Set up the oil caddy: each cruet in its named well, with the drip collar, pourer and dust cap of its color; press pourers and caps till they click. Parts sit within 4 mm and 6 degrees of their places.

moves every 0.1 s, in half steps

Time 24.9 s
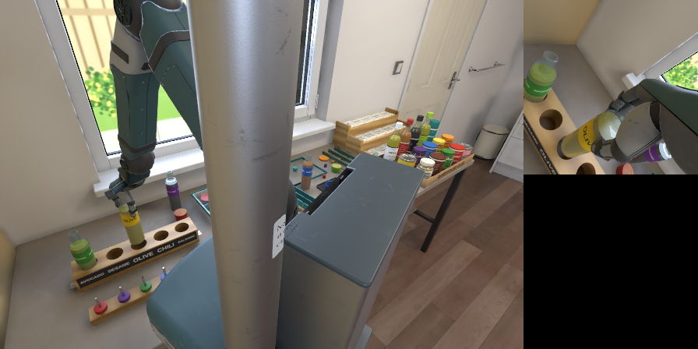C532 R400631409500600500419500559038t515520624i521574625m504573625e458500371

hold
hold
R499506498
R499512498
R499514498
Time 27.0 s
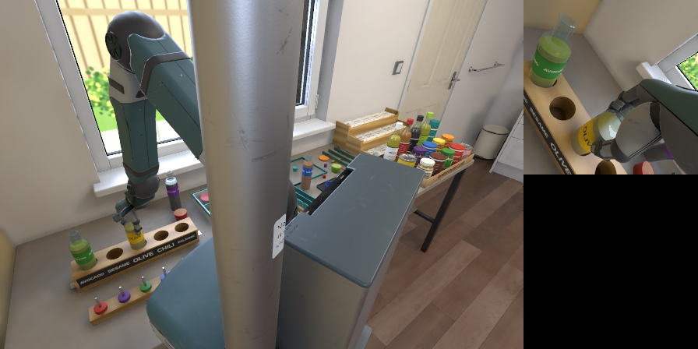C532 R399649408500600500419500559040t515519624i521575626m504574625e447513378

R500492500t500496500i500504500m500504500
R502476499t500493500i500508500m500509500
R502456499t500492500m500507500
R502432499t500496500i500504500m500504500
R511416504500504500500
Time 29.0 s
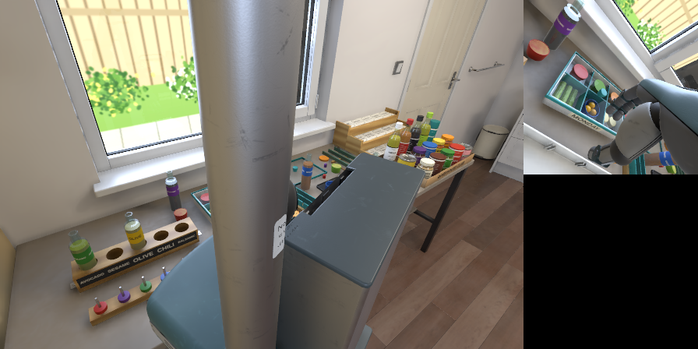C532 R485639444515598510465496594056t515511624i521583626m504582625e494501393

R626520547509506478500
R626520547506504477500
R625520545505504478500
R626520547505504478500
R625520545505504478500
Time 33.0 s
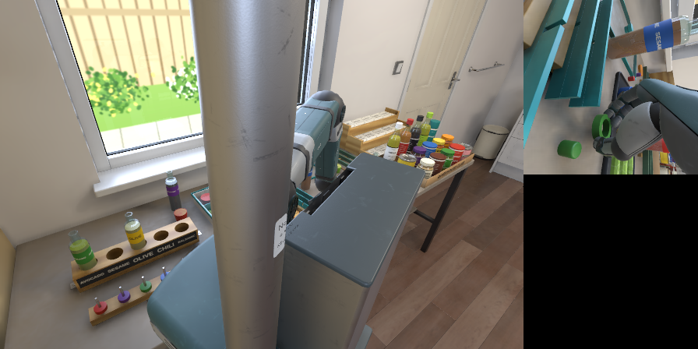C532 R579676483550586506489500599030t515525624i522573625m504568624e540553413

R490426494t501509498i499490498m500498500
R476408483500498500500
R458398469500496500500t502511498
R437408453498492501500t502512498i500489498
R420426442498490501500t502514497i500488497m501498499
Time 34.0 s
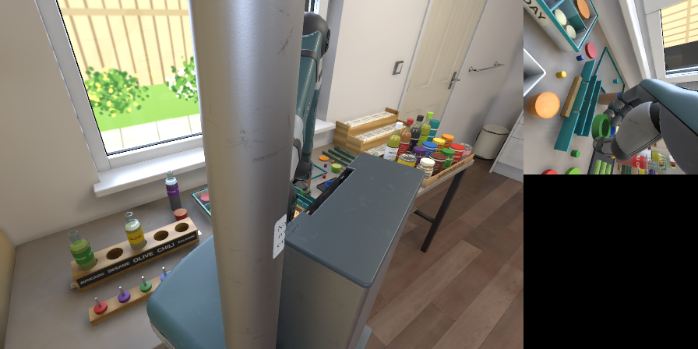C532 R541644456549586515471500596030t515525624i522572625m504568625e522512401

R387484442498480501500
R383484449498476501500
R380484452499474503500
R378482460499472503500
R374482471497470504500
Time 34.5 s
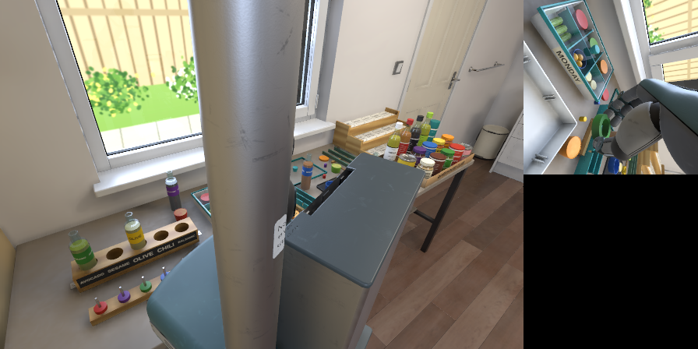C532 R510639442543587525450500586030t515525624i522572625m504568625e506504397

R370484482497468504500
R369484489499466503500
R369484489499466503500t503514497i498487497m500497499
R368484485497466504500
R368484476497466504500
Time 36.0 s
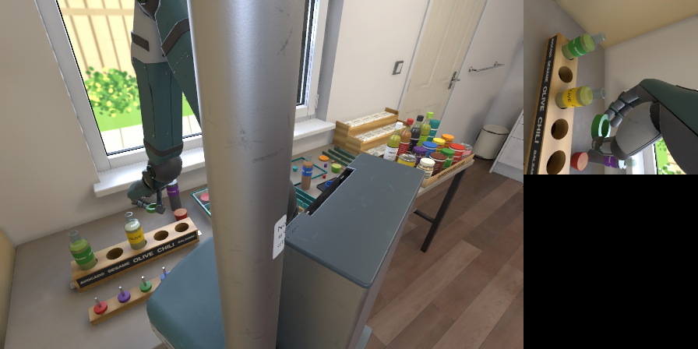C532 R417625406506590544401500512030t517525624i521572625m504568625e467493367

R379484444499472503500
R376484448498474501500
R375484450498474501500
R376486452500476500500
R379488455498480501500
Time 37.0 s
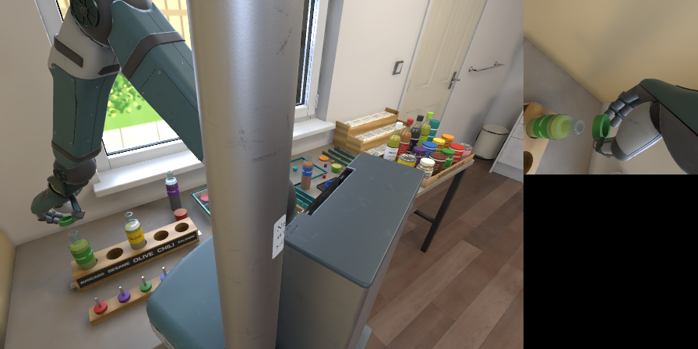C532 R369621387492590543402501481030t515525624i521572625m504568625e450500357

hold
R499500498499500503500
hold
hold
R502502499504496504500
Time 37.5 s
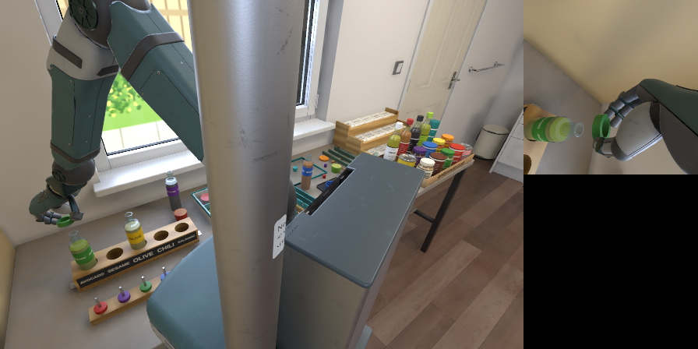C532 R369621387491590543402499481030t515525624i521572625m504568625e450501356

R504502500511492508500
R506502499513490509500
R505502497514490511500
R504504498513492509500
R504502500510494506500
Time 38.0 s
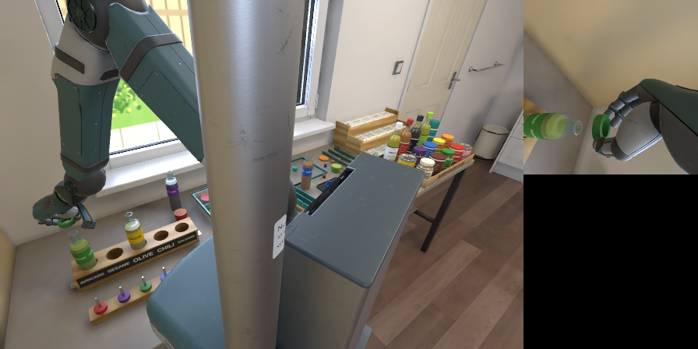C532 R370622387480583552404494472030t515525624i521572625m504568625e449501356

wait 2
R500500500
hold
R500502500
R500508500
R500518500t502509498
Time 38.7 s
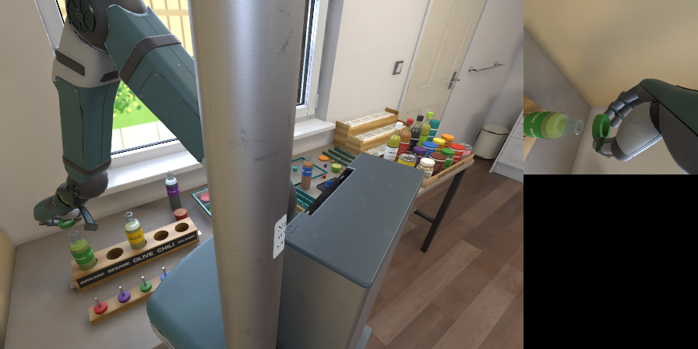C532 R370623387479582553404493472030t515525624i521572625m504568625e448502357

R500528500
R500532500
R500528500
R500522500
R500522500
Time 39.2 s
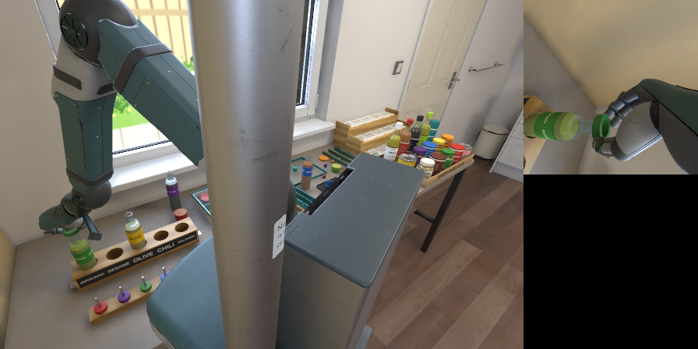C532 R370630387479582553404493472030t516525624i521572625m504567625e443506358

R500526500
R500534500
R500540500
R500536500
R500524500
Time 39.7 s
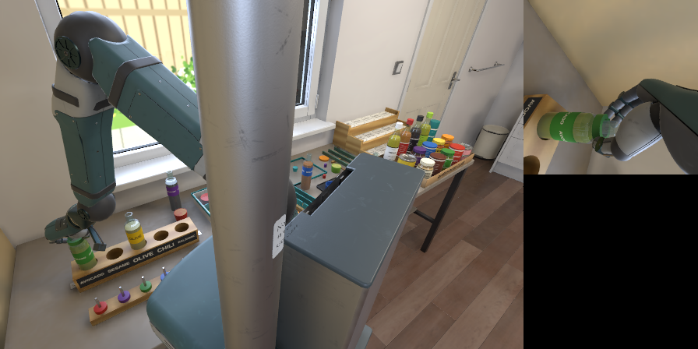C532 R370639387479582553404493472030t516525624i521572625m504567625e438513360

R502510499
hold
hold
R500500500
Rt501507499i500492499
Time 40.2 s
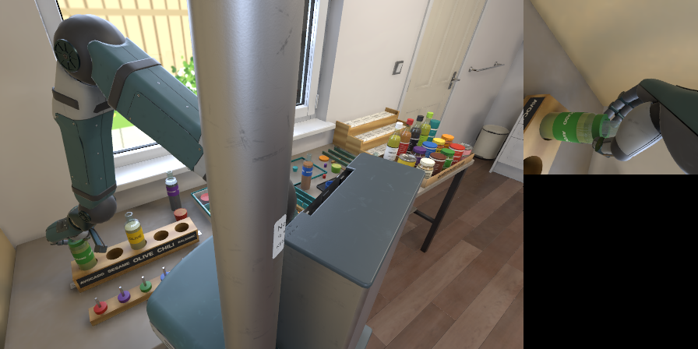C532 R370640387479582553404493472030t516525624i521572625m504567625e437514360

Rt500502500i500497500
R500498500t500499500i500501500m500501500
Rt500497500i500503500m500504500
R500494500t500495500i500505500m500506500
R500478500t500493500i500507499m500509500
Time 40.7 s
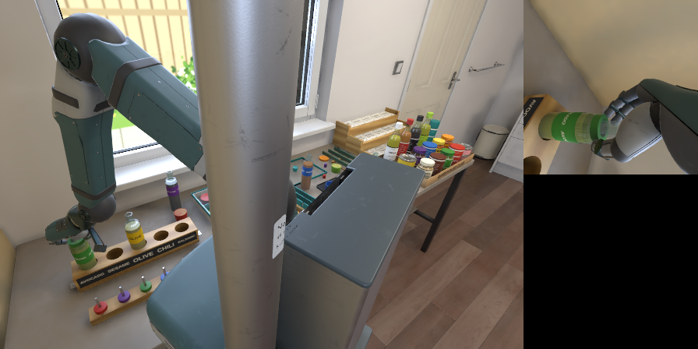C532 R370639387479582553404493472039t516520624i521577626m504572625e438514360

R502460499t500495500i500503499
R513446496
R531444491i500498500
R563476482496504500500
R586514475491510500500
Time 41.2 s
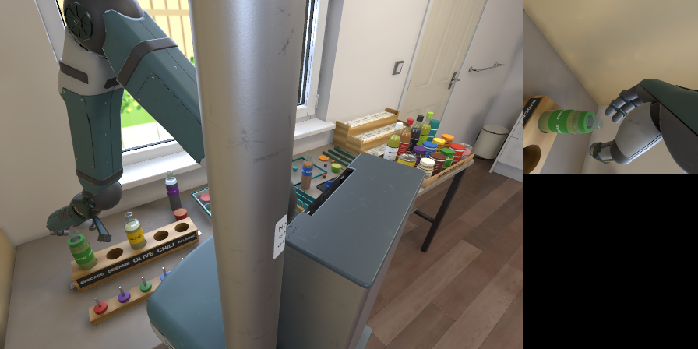C532 R380629384480583552404493474046t515516624i521578625m504578625e446503357

R579530479482516500500
R560528486475522499500
R545526491472526498500
R537522493470528499500
R532520493472528498500
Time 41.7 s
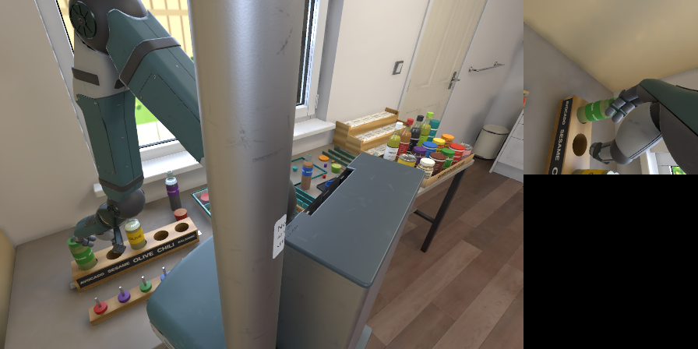C532 R395637380490594534400490498046t516516624i521577625m504578625e447503359

R532520493472528498500
R533520495473528500500
R533522495475528499500
R533526495474528497500
R537528493475530499500
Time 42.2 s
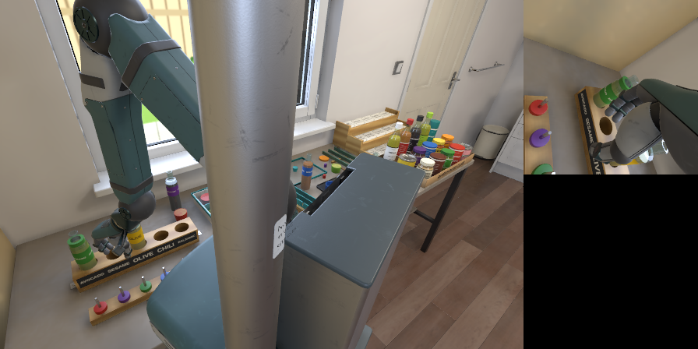C532 R404643377498599512404495527046t516516624i521577625m504578625e447505361

R545538491478530500500
R552548488481526498500
R547554488488516499500
R538554490496508500500
R523544493
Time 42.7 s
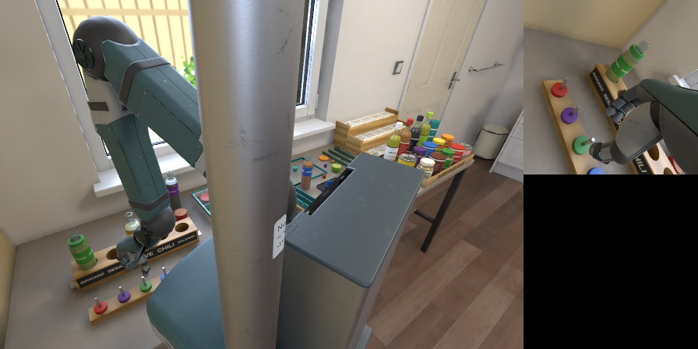C532 R416657374500600500410500543046t516516624i521577625m504578625e440515367

R510530497
R504514500
R502504499
R500500500
hold
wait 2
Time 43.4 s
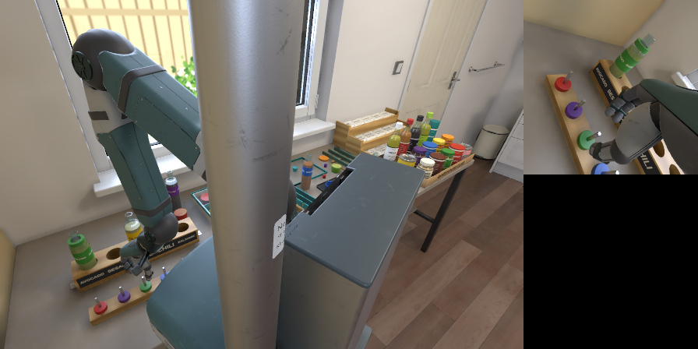C532 R416659374500600500410500543046t516516624i521577625m504578625e437519369

R500518500t500502500
R501540502t500507500i500496500m500498500
R501556502t500502500i500499500m500500501
R500562500t500507499i500495500m500497500
R502550499t500501500i500499500m500499500
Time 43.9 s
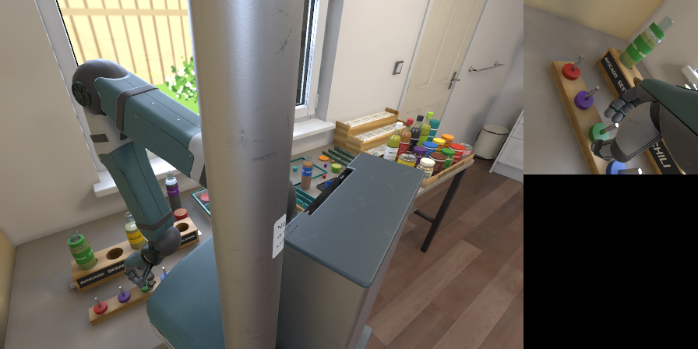C532 R416672374500600500410500543038t516522624i521574625m504576625e431530371

R500530500t500507499i500496499m500498499
R500514500t499497500i500501500m500498500
Rt499497501i500501501
hold
Rt500497501
Rt500506500i500495500m500495500
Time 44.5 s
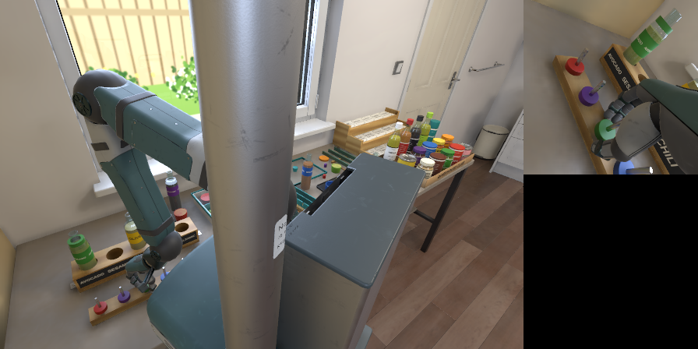C532 R416674374499600500410500543038t515520625i521572625m504574625e429535372

Rt500513500i500488500m500489500
Rm500488500
Rt500505499i500499500m500502500
R501502502t501506497i500501498m500504499
R500492500t501513497i500494498m500497498
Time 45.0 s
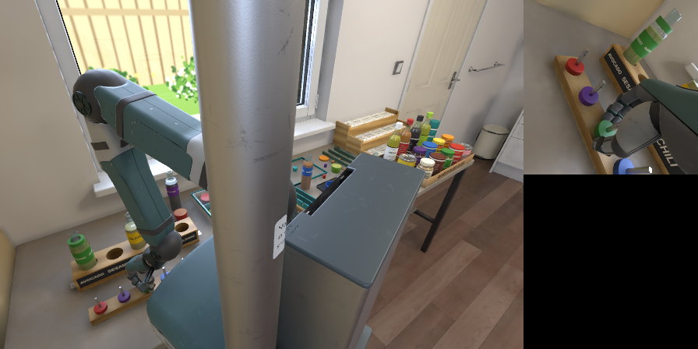C532 R416674374500600500410500543027t515526625i521567625m504569625e429535372

R500476500t501513498i499489498m500493499
R500454500t501512498i499488498m500492499
R498434501t501514497i499488497
R490412503t501516496
R482396504t501518495
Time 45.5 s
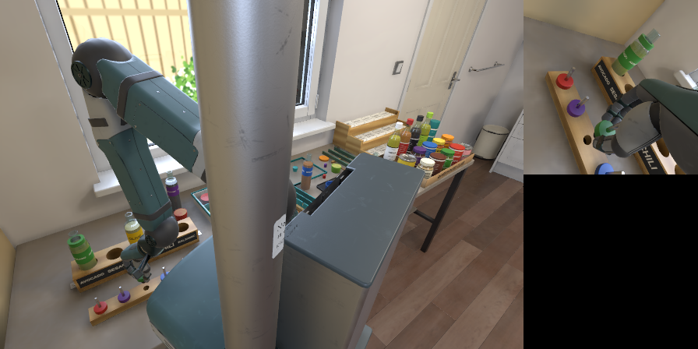C532 R415660374500600500410500543024t515526625i521565626m504566625e437519369

R467394510500498500500
R452400515t501519495i499488496m501494498
R436410520499496498500t501520495i499487496m501493498
R423422525t501521494i499486496
R411434528500496500500t502522493m500492497
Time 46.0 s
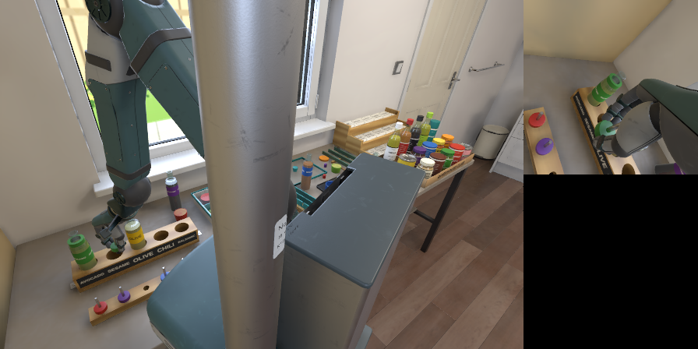C532 R401634378500600500409500540024t515527625i521565626m504566626e454498359

R405446529500496500500t502523493i499485495
R401454529500496500500
R402458528
R419468525501498502500
R434478519501498502500
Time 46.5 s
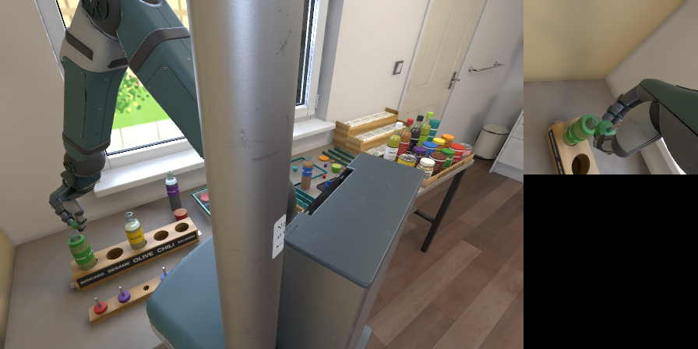C532 R376622385501600500407501538023t515527625i521565626m503566626e453499358

R455492513
R473500509
R488502504
hold
hold
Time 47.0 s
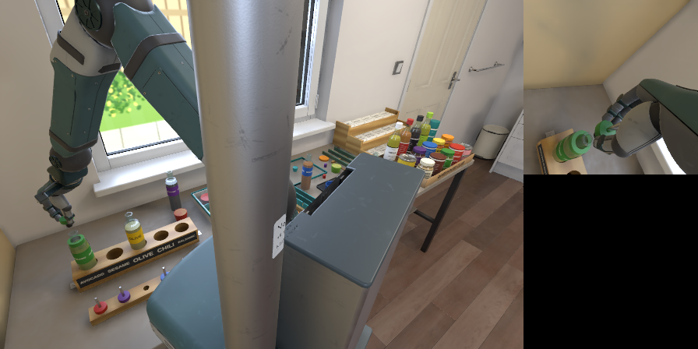C532 R369621387500600500407500537023t515527625i521565626m503566626e450501359

R501510497
R499520498
R499524498
R500522500
R500518500t501523493i500485495m501491496
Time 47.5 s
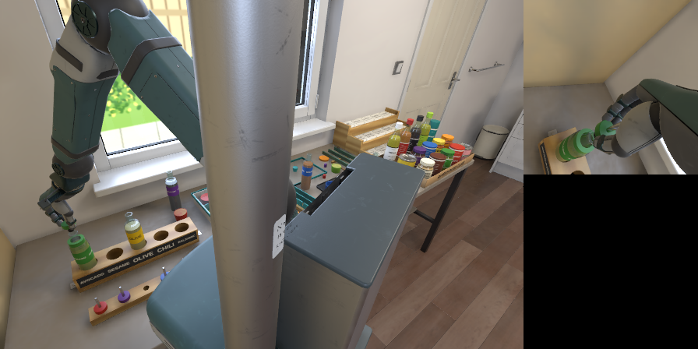C532 R369625387500600500407500537023t515527625i521565626m503566626e447503360

R500516500
R502518499
R500522500
R500518500
R500514500
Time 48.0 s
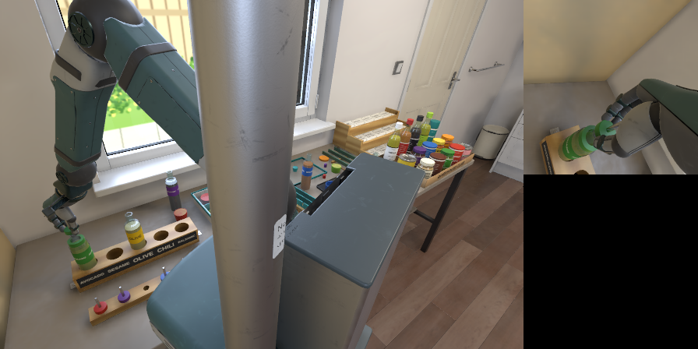C532 R369631387500600500407500537023t515527625i522564626m504566625e445506361

hold
hold
hold
R500504500t502527491i499483494m501490496
R500510500t504538484i498475490m501486494
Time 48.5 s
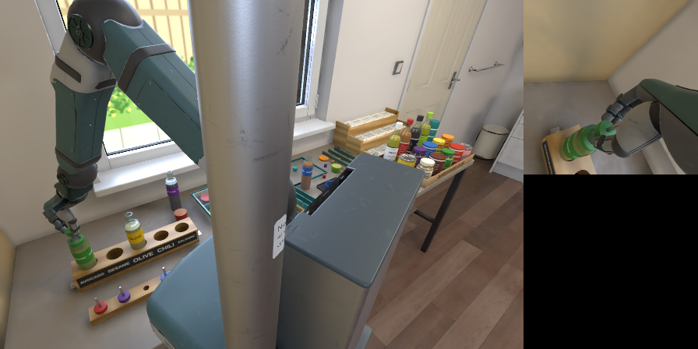C532 R369631387500600500407500537023t515527625i522564626m504565625e444507361

R500516500t504540483i498474489m501485494
R500522500t505540482
R502526499
R502530499t506541481m501486495
R502530499
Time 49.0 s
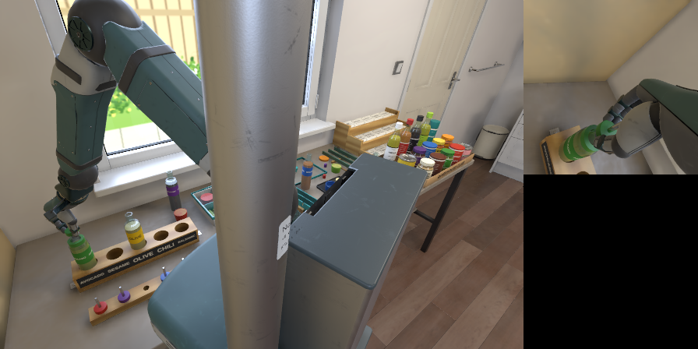C532 R368632387499600500407499537022t515527625i519564625m504565624e443508361

hold
hold
R502522499t502522494i501487496m501493498
R502514499t500499500i500499500m500499500
R502508499t500498500i500502500m500502500
R502500499t500497500i499504500m500504500
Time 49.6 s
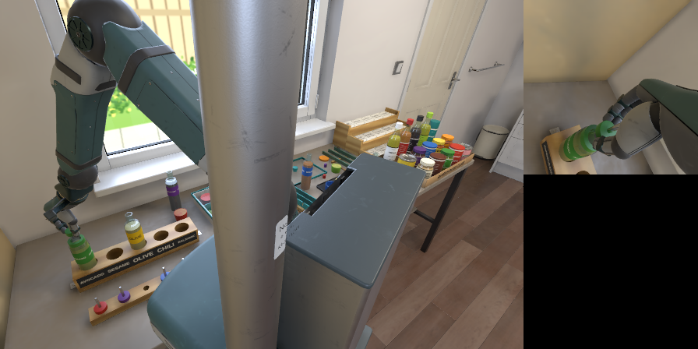C532 R369632387500600500407500537026t515524625i519565625m503566625e444507361

R502478499t500493499i500509500m500510500
R502456499i501509499m501510500
R503430501t500496500i502505500m501504501
R512418505t501500500
R549432518500506500500m500498500
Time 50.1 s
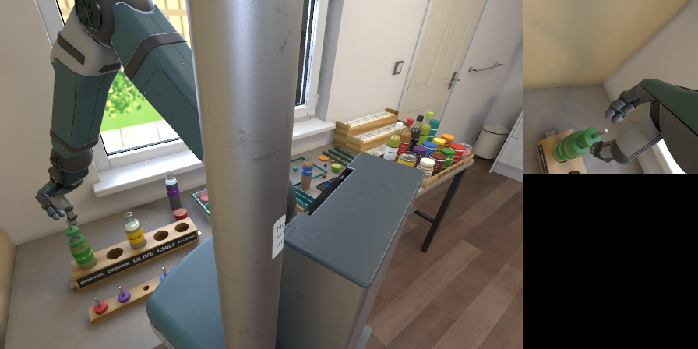C532 R370619387500600500407500537041t515518624i520575625m504575626e452500358

R590460533500514500500
R613492542500520500500t500501500
R616516545499522498500
R617526547499522498500
R620528548500524500500
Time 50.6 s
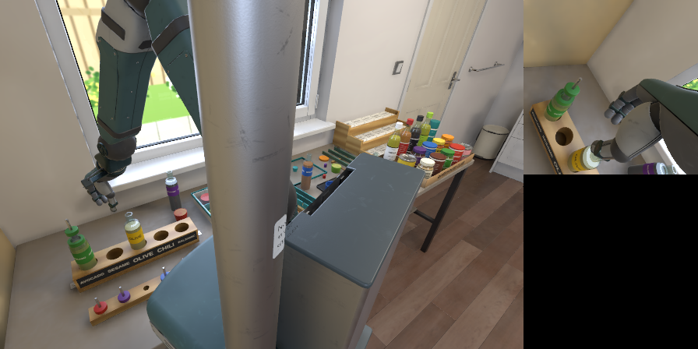C532 R397617398500600500415500553039t515520624i521574625m504574625e466491360

R621528547500526500500
R622528549499528498500
R621530550501530497500
R621530551502530499500
R622530553502534499500
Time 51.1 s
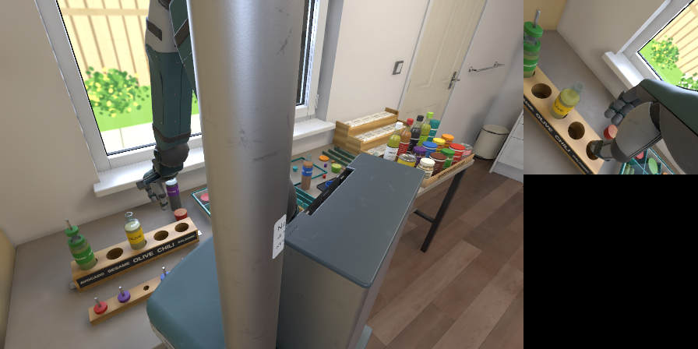C532 R428624410499600500432499573039t515520624i521574625m504574625e474490367

R621528556499536498500
R621528559499536498500
R621528560501536497500
R624528557502536499500
R628528551502538499500
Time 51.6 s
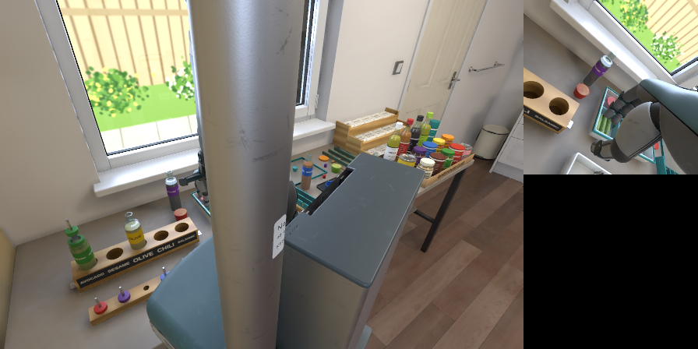C532 R458631425500600500460500591039t515520624i521574625m504574625e483494379

R629528543502538499500
R630528536499538498500
R630528536499538498500
R630528538501536497500
R630528541501534497500
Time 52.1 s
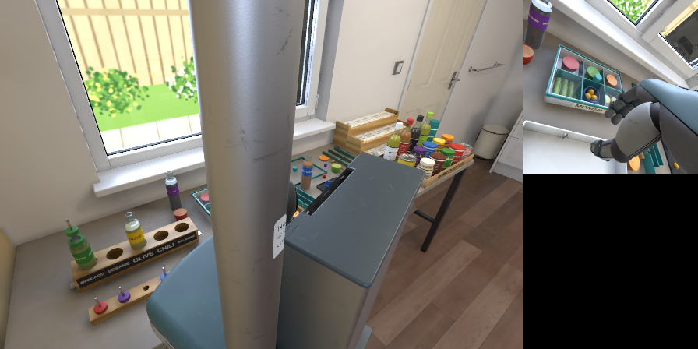C532 R490638436500600500493500600039t515520624i521574625m504574625e497499391

R629528543502534499500
R629528543502532499500
R629528543501530497500
R629528543499528498500
R627528544500526500500
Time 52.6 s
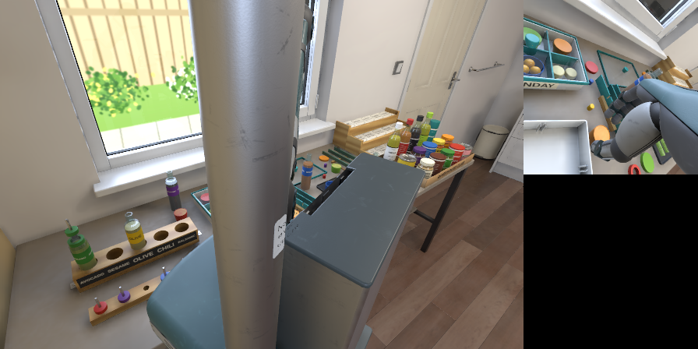C532 R522646449500600499522501598039t515520624i521574625m504574625e515507399

R626528542502526499500
R626528542502524499500
R626528542501522497500
R626530542501520497500
R621534541501518497500
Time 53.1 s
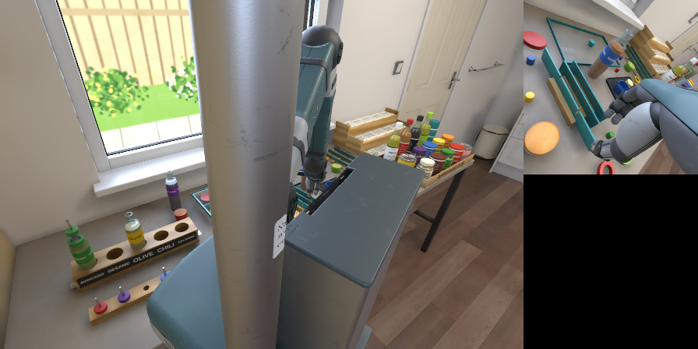C532 R554653462500600500542500591039t515520624i521574625m504574625e531519403

R612540536502516499500
R590548529500512500500
R563552520499508498500
R534544510
R515532504
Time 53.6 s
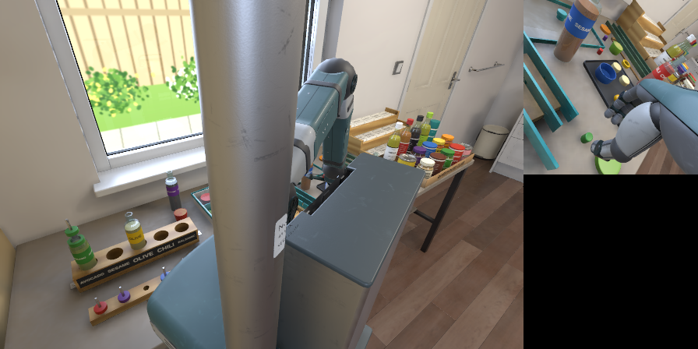C532 R573665469500600499550501587039t515520624i521574625m504574625e541534407

hold
R502506499502500499500
hold
hold
R500514500t500504500i501495500m500495500
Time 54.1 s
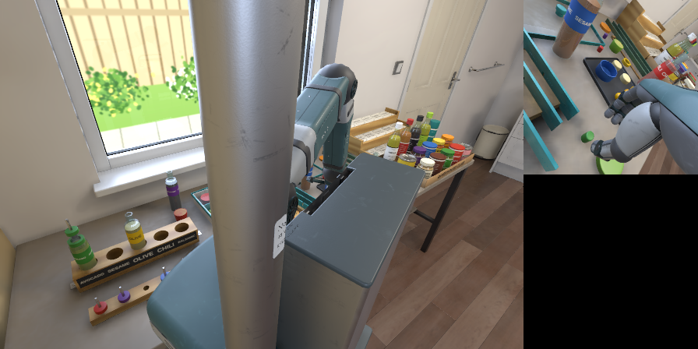C532 R574667469500600500550500586039t515520624i521574625m504574625e542536407

R500532500
R498546501t500504500i500495500m500495500
R498550501t500504500i500495500m500495500
R499540498t500504500
R499526498500502500500t500504500i500497500m500498500
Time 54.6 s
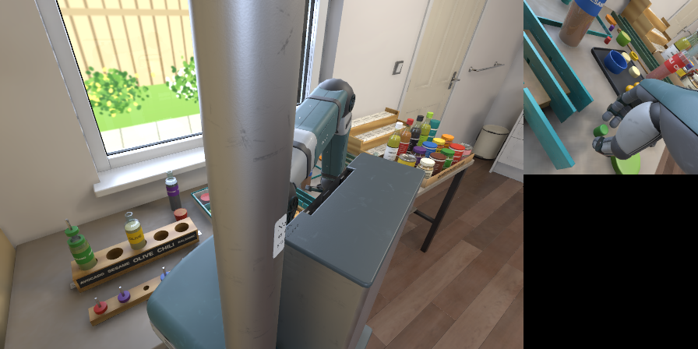C532 R574678469500600500550500586026t515526624i521567626m504566625e543546410

Rt500503499i500497499
R500502500t500510497i499492498m500496499
R500500500500500500500t500503500i500498500m500499500
Rt500507499i500496499m500498499
Rt500495502i500505501m500502501
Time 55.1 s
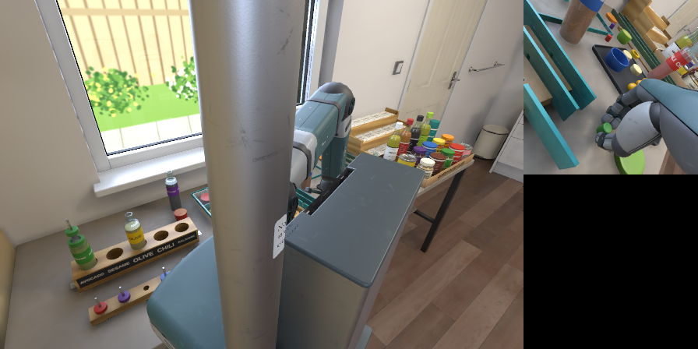C532 R574679469500600500551500586015t516533623i521561625m504563625e543547410

Rt500501501i500498501m500496501
Rt500496501i500502501
Ri500501500m500495500
Rt500503499i500497499m500499499
Rt500510498i500493499m500499499
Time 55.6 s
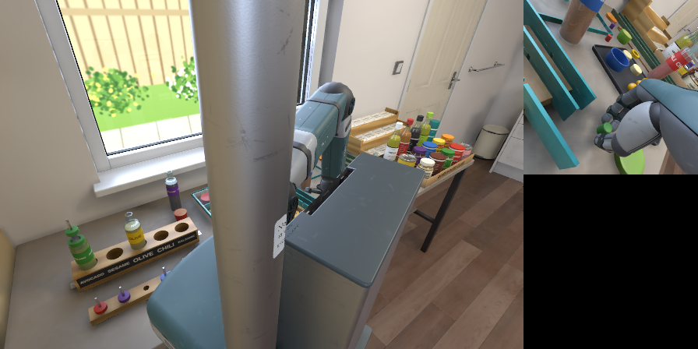C532 R574679469500600500551500586015t515530624i521563625m504559625e543547410

Rt500504500i500495500m500498500
Rt500498500i500501500m500501500
Rt500502500i500498499m500499500
Rt501508498i500495498m500498499
Rt501511497i500493498m500496499
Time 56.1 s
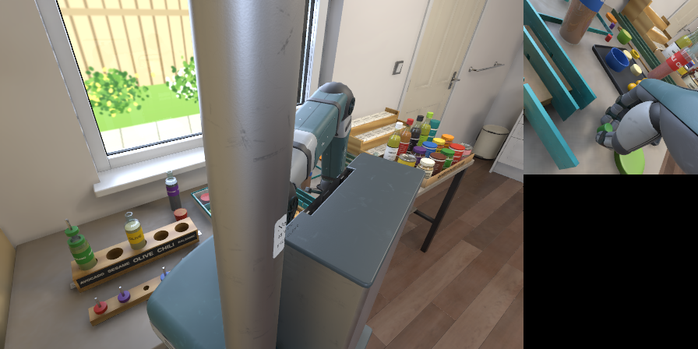C532 R574679469500600500551500586009t515535624i521559625m504559625e543547410

R500498500
R500486500t501510497i499492498m500496499
R500472500
R495450498t501510497m500496498
R488430495500498500500t501511496m500496498
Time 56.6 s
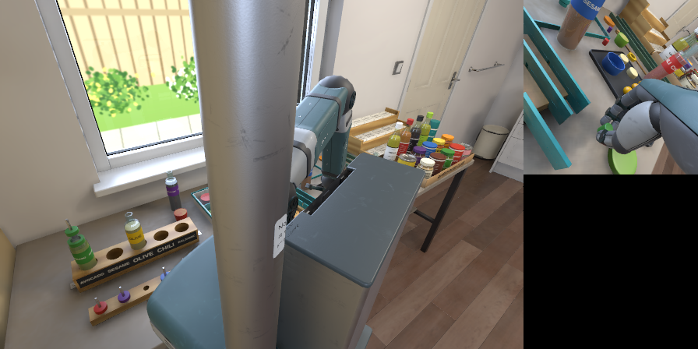C532 R574673469500600500551500586007t515536624i521558625m504557625e543541409

R467412487500496500500
R441404480500492500500t501510497m501497499
R416422470500488500500t501511497i500492497m501496499
R396444462498484501500
R386462458498482501500
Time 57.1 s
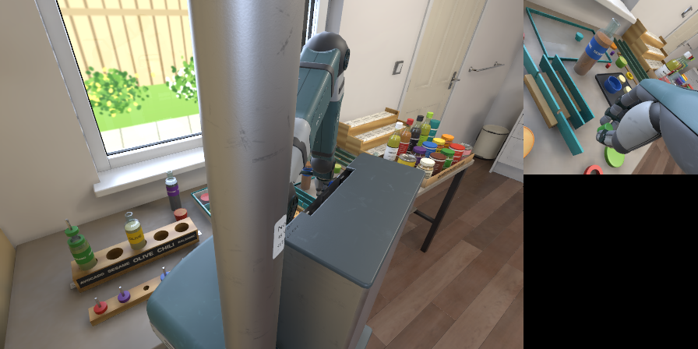C532 R556652462501600500543499590007t515536624i522557625m504557625e532519402

R381470458498482501500
R379474459498480501500
R378476460498478501500
R378474460500476500500
R378474460500474500500
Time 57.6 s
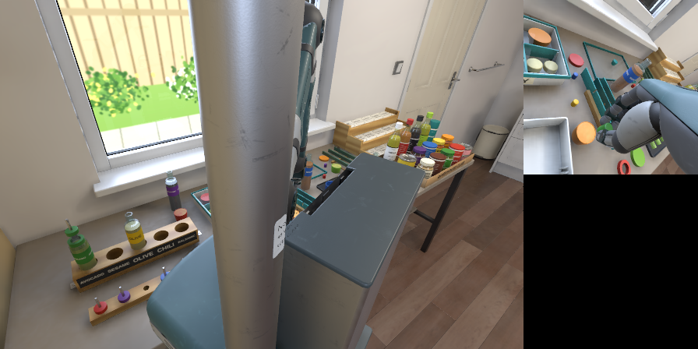C532 R526644450501600501524499597006t515536624i522557625m504557625e516507398

R375474459498472501500
R375476459498470501500
R375474459499468503500
R374474462499468503500
R373474465499466503500
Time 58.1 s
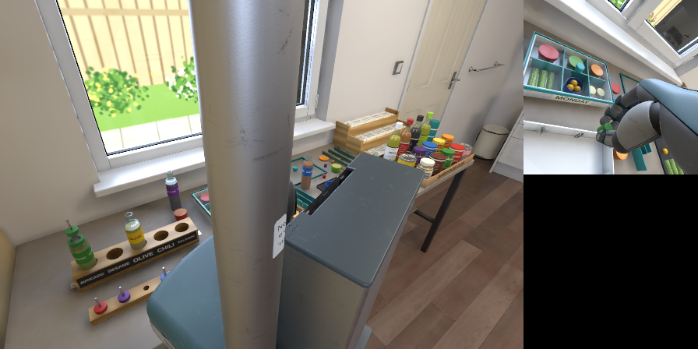C532 R495637438501600500496500600006t515536624i522557625m504557625e500498390

R370474468498464501500
R369474469498462501500
R370474468501462502500
R372474463501464502500
R373474456499464503500
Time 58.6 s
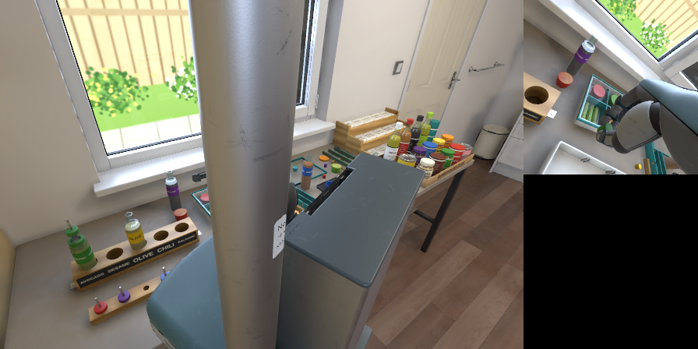C532 R463630428501600501463500593006t515536624i522557625m504557625e486493379

R376474448498464501500
R378474442498462501500
R378474442499464503500
R377472445499466503500
R376474448499466503500
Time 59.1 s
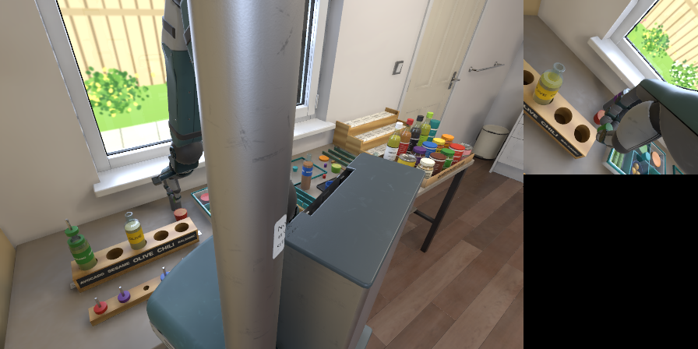C532 R432623413500600500435500576006t515536624i522557625m504557625e477489367

R374474449499468503500
R373474451498470501500
R373474451500470500500
R373474451501472502500
R375474450499476503500
